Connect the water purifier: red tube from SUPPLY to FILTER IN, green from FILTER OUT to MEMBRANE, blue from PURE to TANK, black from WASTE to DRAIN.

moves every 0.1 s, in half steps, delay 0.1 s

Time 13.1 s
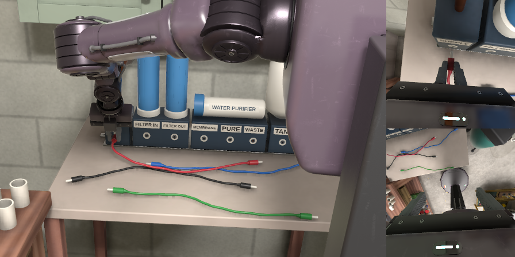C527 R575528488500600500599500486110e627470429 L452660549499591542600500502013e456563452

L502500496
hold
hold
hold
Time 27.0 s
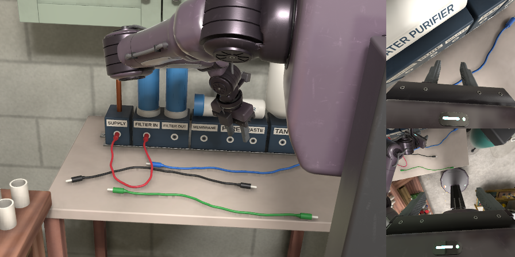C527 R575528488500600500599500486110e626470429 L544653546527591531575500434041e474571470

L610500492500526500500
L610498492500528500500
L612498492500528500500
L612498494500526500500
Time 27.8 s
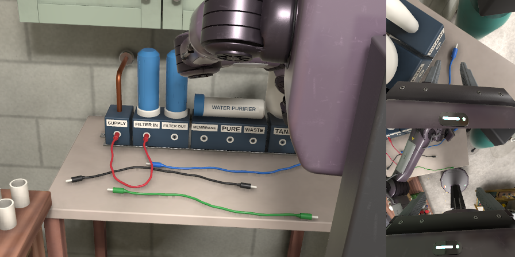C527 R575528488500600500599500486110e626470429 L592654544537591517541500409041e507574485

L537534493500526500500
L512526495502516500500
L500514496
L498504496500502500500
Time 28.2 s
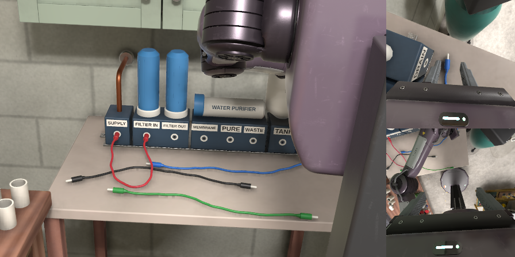C527 R575528488500600500599500486110e626470429 L599661543539591510525500403041e520574486

hold
hold
L500506498500498500500
L498518500
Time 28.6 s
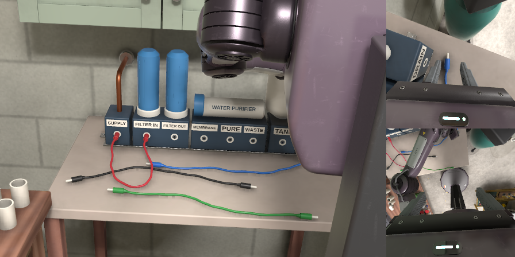C527 R575528488500600500599500486110e626470429 L599661543540591510525500403041e521574486

L498530500500498498500
L498534500502498498500
L498530498502498498500
L500522498
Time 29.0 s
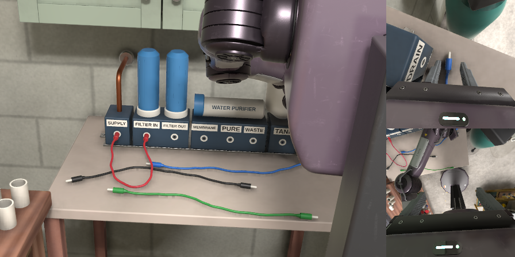C527 R575528488500600500599500486110e626470429 L598669544540591511526500404041e523576485

L500510498
hold
hold
L500498496500498500460
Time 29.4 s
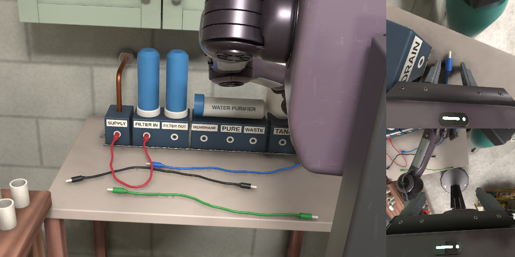C527 R575528488500600500599500486110e626470429 L598671544541591511527500404041e525577484

hold
hold
hold
hold
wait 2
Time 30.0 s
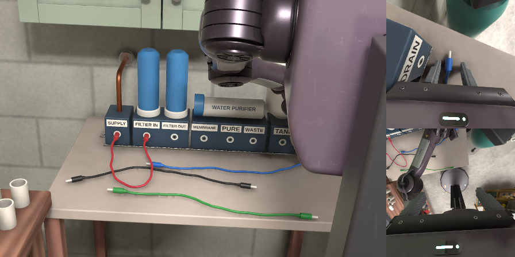C527 R575528488500600500599500486110e626470429 L598671544541591511527500404041e525578484

hold
hold
hold
L500496498
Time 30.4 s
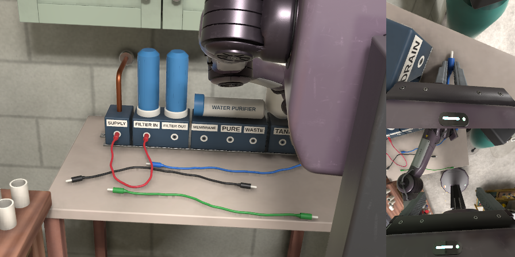C527 R575528488500600500599500486110e626470429 L598671544541591511527500404013e525578484

L500484498500498500500
L500468496500492500500
L494454497500482500500
L488448499500472500500
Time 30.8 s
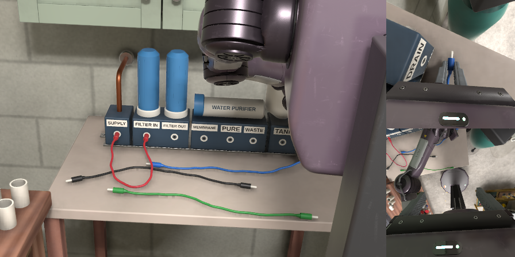C527 R575528488500600500599500486110e626470429 L598666544540591513532500405013e522577484

L484456501500468500500
L480470500500466500500
L478480500500464500500
L476486502500464500500e478504496
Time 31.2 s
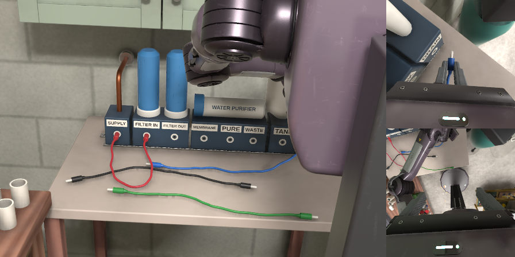C527 R575528488500600500599500486110e626470429 L594658544536591523555500416013e512578484

L476490500500466500500
L474492500500466500500
L472496501500464502500
L474498500500464502500
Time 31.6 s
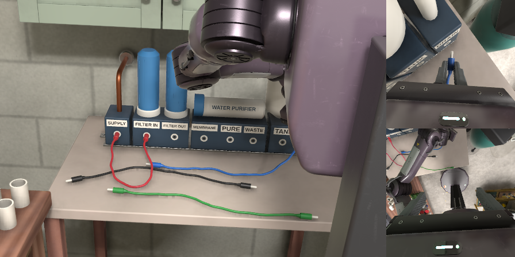C527 R575528488500600499599500486110e626470429 L588656545528591531575499434013e507579482

L476498500500466500500
L474498500502466500500
L474500500502464500500
L474502500500464500500
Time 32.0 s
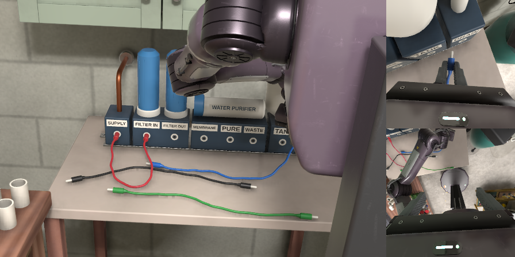C527 R575528488500600500599500486110e626470429 L582656546518590538590500457013e504582480

L476504498500466500500
L480506498500466502500e510506497
L482510498500466502500
L484516497500470500500
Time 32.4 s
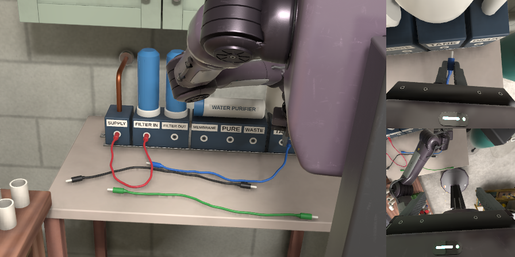C527 R575528488500600500599500486110e626470429 L577658546507590542598500482013e505584478

L490518497500478500500
L496514498500486500500
L502506498500492500500
hold
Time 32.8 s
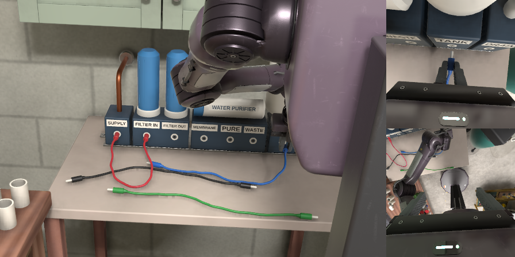C527 R575528488500600500599500486110e626470429 L575662546501591542600500498013e507587477

hold
hold
L501498506500498500500
L499498514
L502498518500498500500
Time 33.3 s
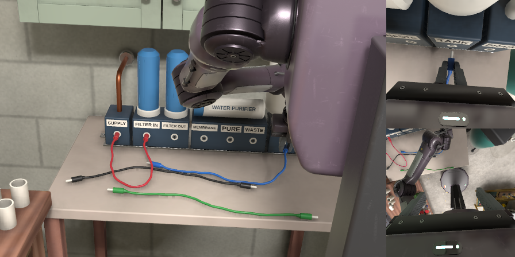C527 R575528488500600500599500486110e626470429 L575662547500591542600500499013e508587477

L502498520
L502496522
L500494522502500500500
L500494524504500500500
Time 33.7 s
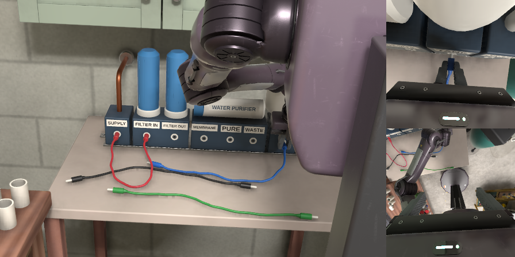C527 R575528488500600500599500486110e626470429 L575662550500591542600500500013e511586478

L500494526506498499500
L501494530508498499500
L501494534
hold
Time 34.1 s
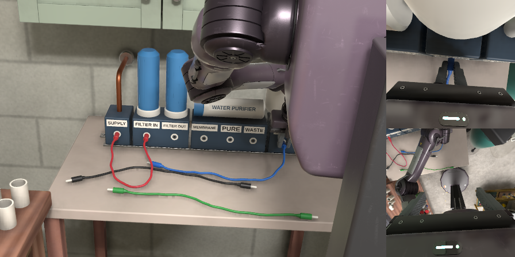C527 R575528487500600500599500486110e626470429 L575662553500591542600501499013e513585479

L500494526
L499496510506498497500
L499496494502498498500
L499496490
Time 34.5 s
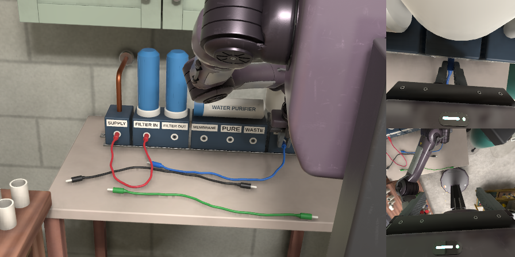C527 R575528487500600500599500486110e625470429 L575662553500591541600500499013e513585479

hold
hold
hold
L499496492500498500515
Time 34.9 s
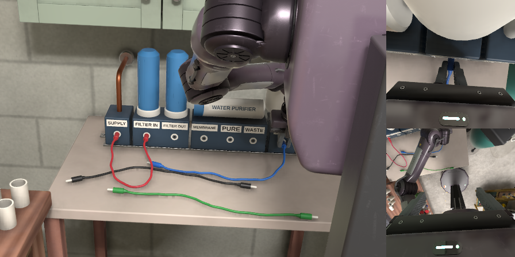C527 R575528488500600499599500486110e626470429 L575662553501591542600500499013e511586479

hold
L499496492
L499496492500500502500
hold
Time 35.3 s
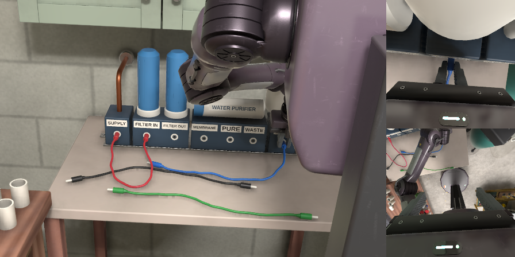C527 R575528488500600499599500486110e626470429 L575662553501591542600499500014e511586478

hold
L502498498
L503488492500506500500e494492505
L500474482500512500500e480490504
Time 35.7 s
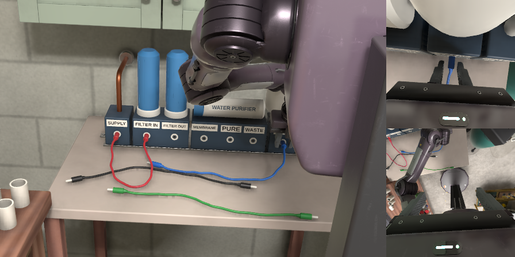C527 R575528488500600500599500486110e626470429 L575661552500591542600500500028e511586478

L495464470500520500500
L491464463500530500500
L484472461500534500500
L481482464500536500500
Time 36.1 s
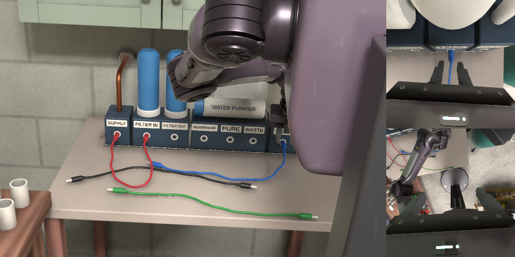C527 R575528488500600500599500486110e626470429 L574655546507591541599500484028e503584478

L479490466500536500500
L477494468500536500500
L477498470500538500500
L477500470500538500500
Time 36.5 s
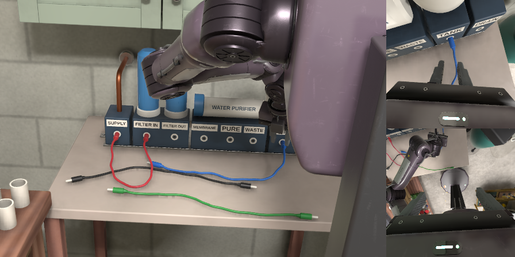C527 R575528488500600500599500486110e626470429 L569652539518591538591500458028e491582475

L477500468500536500500
L477500468500536500500
L475500468500536500500
L475500468500536500500e467478489
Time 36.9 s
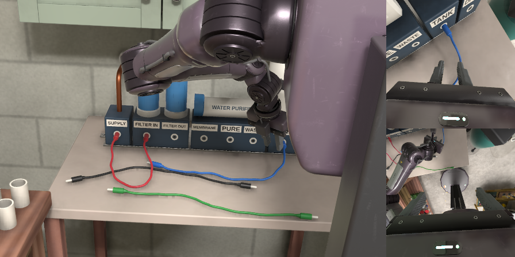C527 R575528488500600500599500486110e626470429 L564653533528591532575500434028e481579471

L475500468500536500500
L475498468500536500500
L475500468500536500500
L475500468500536500500
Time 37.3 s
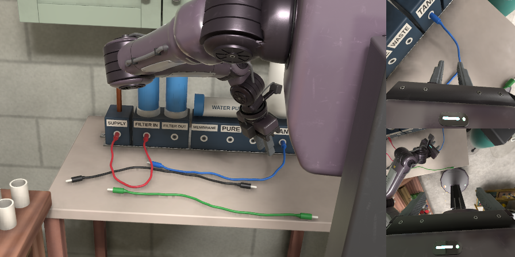C527 R575528488500600500599500486110e626470429 L557653526536591523554500416028e473574467

L475500466500536500500
L475500466500536500500
L475500468500536500500
L475502468500538500500
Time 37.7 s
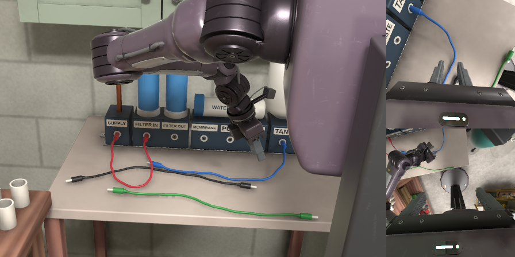C527 R575528488500600500599500486110e626470429 L552653519541590512528500404028e468571464

L475506470500538500500
L477510472500536502500
L482518476500534502500
L486526479500532500500
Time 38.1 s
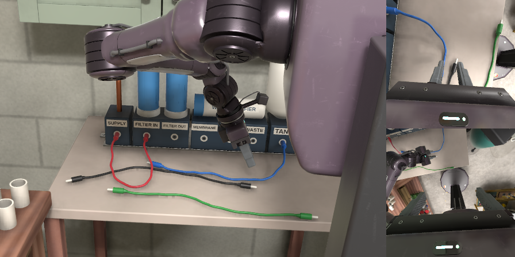C527 R575528488500600500599500486110e626470429 L546655513543590502503500400028e466569463

L493528487500524500500
L499524494500516500500
L502514496
hold
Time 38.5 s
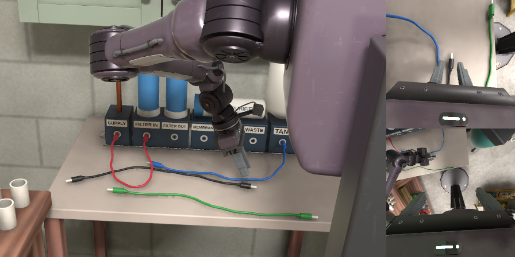C527 R575528488500600500599500486110e626470429 L544661510542590492481500402028e468570465

hold
hold
L502508498
L502518498
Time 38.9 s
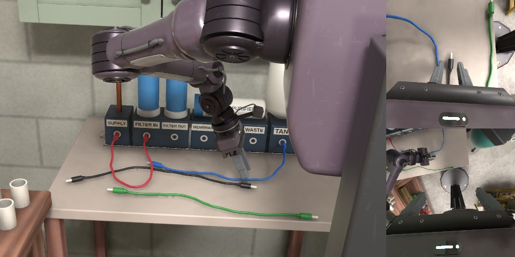C527 R575528488500600500599500486110e626470429 L544661510542590492480500402028e468570465

L502530496500498500500
L502534496500496502500
L502530496
L502522496
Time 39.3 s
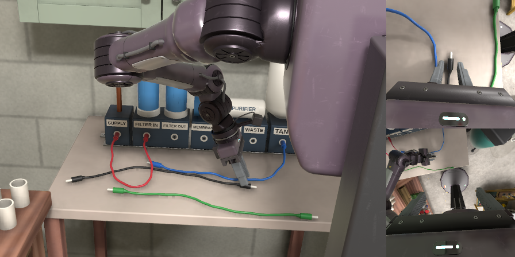C527 R575528488500600500599500486110e626470429 L544667510542590492481500402028e470573465

L502512496
hold
hold
L502498498500500500472
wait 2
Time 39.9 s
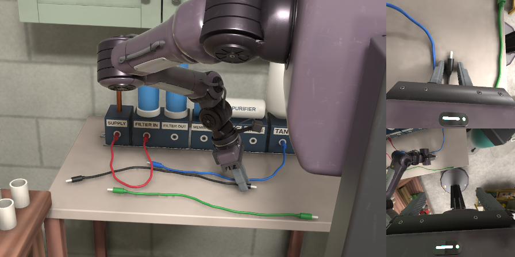C527 R575528488500600500599500486110e626470429 L544671510541591492482500402028e471574465

hold
hold
hold
L500496498
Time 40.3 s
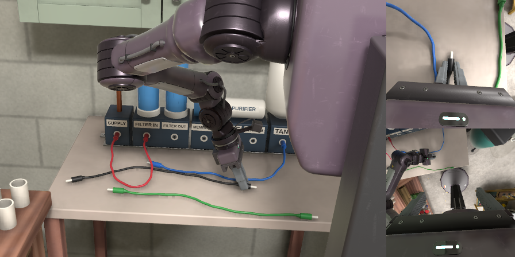C527 R575528488500600500599500486110e626470429 L544671510541591492482500402013e471574465

L500482498500496500500
L504466500500490500500
L512448501500480500500e484480495
L524436504500472500500
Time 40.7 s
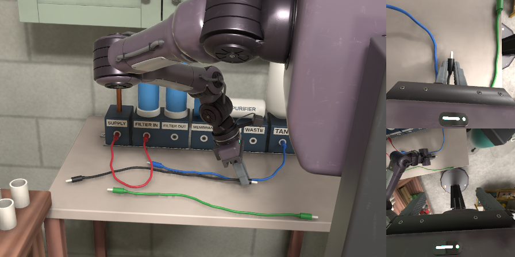C527 R575528488500600499599500486110e626470429 L544667510542591494485500401013e469573464

L543448504500468500500
L561470507500466500500
L571488510500464500500
L575498509500464500500
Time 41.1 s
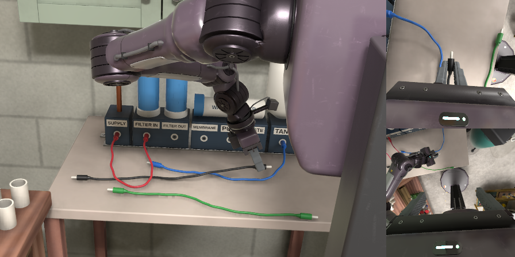C527 R575528488500600500599500486110e626470429 L554657512542591505513500401013e468572464

L575500507502464500500
L575498507502464500500
L575498507500464500500
L573500509500464500500
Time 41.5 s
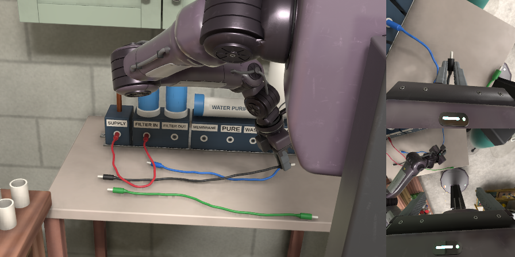C527 R575528488500600499599500486110e626470429 L571657514539591517540500408013e477578468

L566500514502464500500
L558498519502464500500e558518521
L547498526500464500500
L537496535500464500500
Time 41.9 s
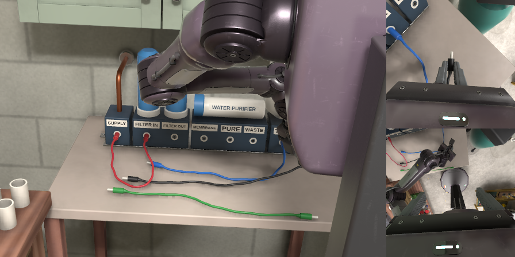C527 R575528488500600500599500486110e626470429 L585657518533591527563500423013e490584472

L528496540500464500500
L522496544500464500500
L520498546500464500500
L518496549502464500500
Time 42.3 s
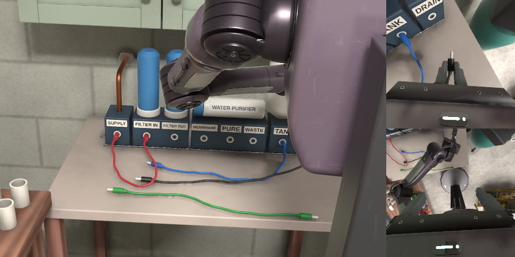C527 R575528488500600500599500486110e626470429 L590657526525591534580500440013e501587475

L516496549502464500500
L514496545500464500500
L514500543500464500500
L514504539502464500500
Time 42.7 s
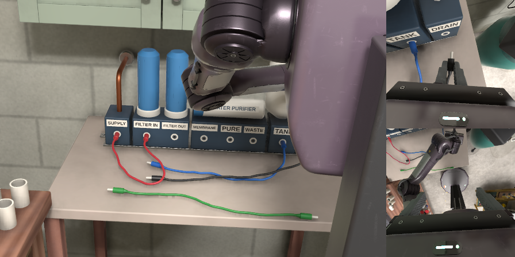C527 R575528488500600500599500486110e626470429 L594657537515591539594500465013e513588477

L511510531502466500500e555492509
L506516522500468500500
L501518510500476500500
L500516500500486500500
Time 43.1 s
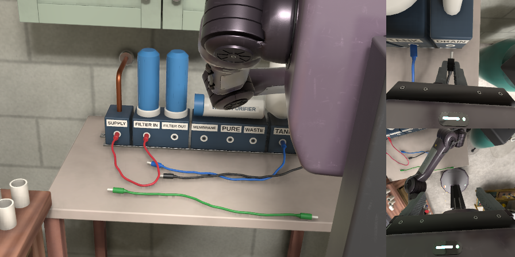C527 R575528488500600500599500486110e626470429 L596660545503591542600500493013e524587478

hold
hold
hold
L500500498
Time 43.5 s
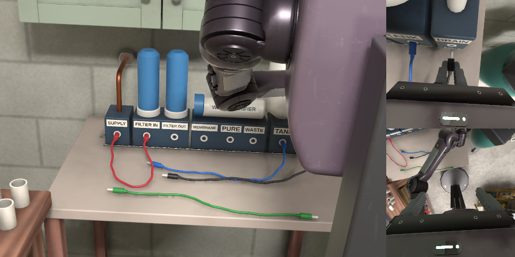C527 R575528488500600500599500486110e626470429 L596662545501591542600500497013e526588477

L500500500500498500500
L501498506
L499496512
L500496518
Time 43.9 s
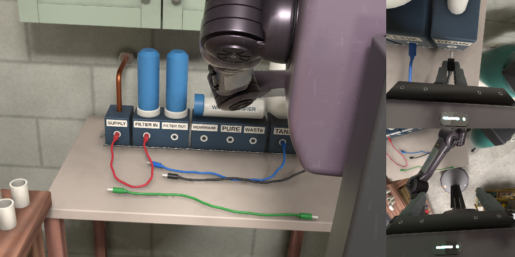C527 R575528488500600500599500486110e626470429 L596662546501591542600500498013e527587477

L500496522
L502496520
L500496520502498502500
L500496524506498499500
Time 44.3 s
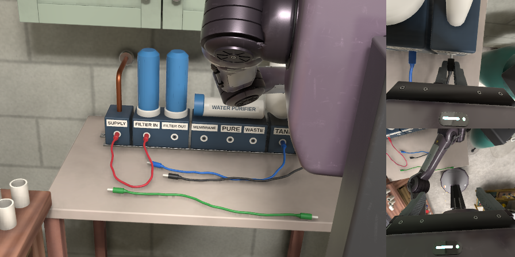C527 R575528487500600500599500486110e626470429 L596662551501591541600500498013e529585478

L500496526506500499500
L501494530506500499500
L501494532
L501494528
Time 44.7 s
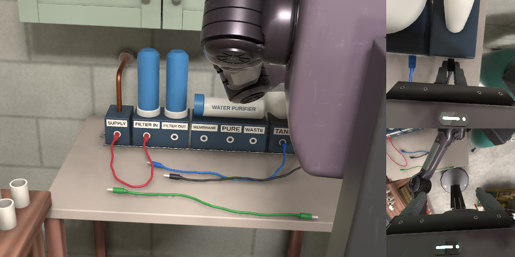C527 R575528487500600500599500486110e626470429 L596662553500591542600501498013e532584479

L500494522
L501496506506498497500
L499496490502498498500
L499496488
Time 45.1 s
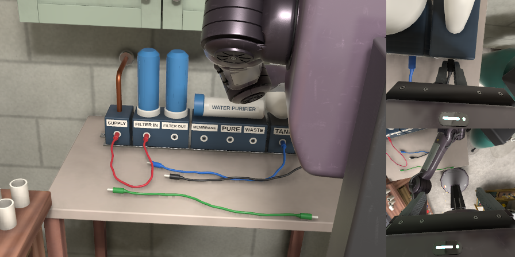C527 R575528487500600500599500486110e625470429 L596662553500591542600501498013e532584479

L499496488
hold
L499496490500500500500
L499496490498500500515
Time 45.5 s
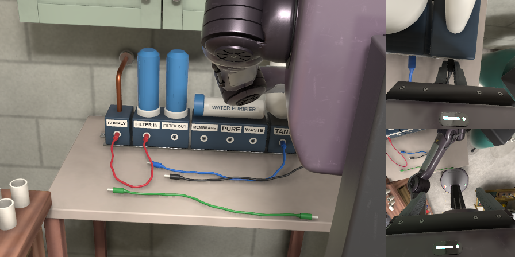C527 R575528488500600499599500487110e626470429 L596662553501591542600500498013e530585479

hold
hold
hold
hold
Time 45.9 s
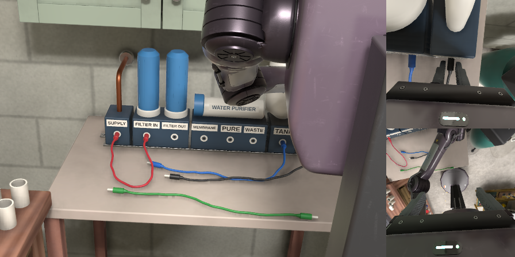C527 R575528488500600500599500486110e626470429 L596662552501591542600500498027e530585479

hold
L502498498
L501486490500494500500
L496472480500488500500
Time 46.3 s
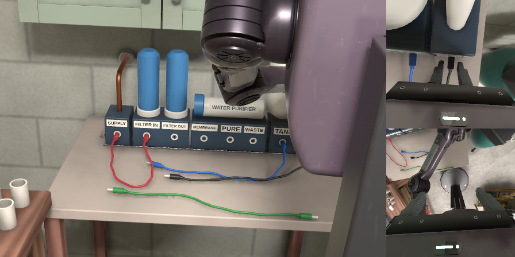C527 R575528488500600500599500486110e626470429 L596661552501591542600500498028e530585478

L479462468500478500500e483512493
L458458460500470500500e475522486
L432470462500464502500e466532475
L411488468500462502500e459538468
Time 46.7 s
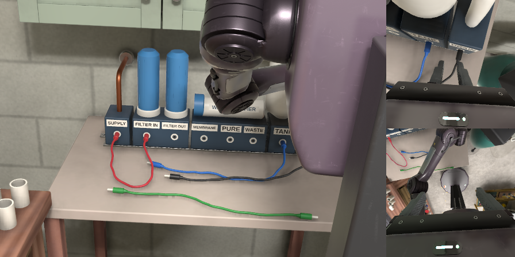C527 R575528488500600500599500486110e626470429 L592654546494591541599500514028e526589476

R500500498 L399498471500462500500e456540462
L395500471500462500500e462540457
L395500471500462502500
L399502471500462502500
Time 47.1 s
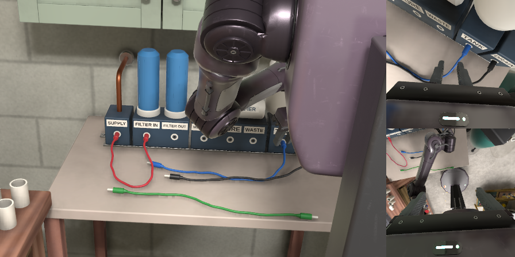C527 R575528488500600499599500486110e626470429 L571652539483591538591499541028e516598467

L399502469500462500500
L399500467500462500500
L399500469498462502500
L401500469498462502500
